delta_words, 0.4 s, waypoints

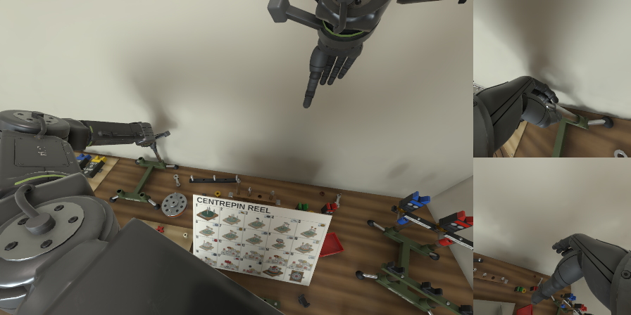R 148 177 317, 0 100 0, 47 0 88, 81, tips 13 -10 103, 18 89 104, 3 90 105, -11 90 102, -24 88 86. L -382 603 556, -2 100 3, 59 3 -81, 16, tips 13 -26 104, 20 -55 105, 5 -54 105, -8 -36 47, -18 -35 43. Base. Head 28 50. Camera 1586, 0 77 64, 100 0 0

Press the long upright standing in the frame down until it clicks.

R right 0 L up 14 away 1 tipnear 1 tipright 1 open 3t500502500i500500500m500499500r500502506l500502504 B500500500
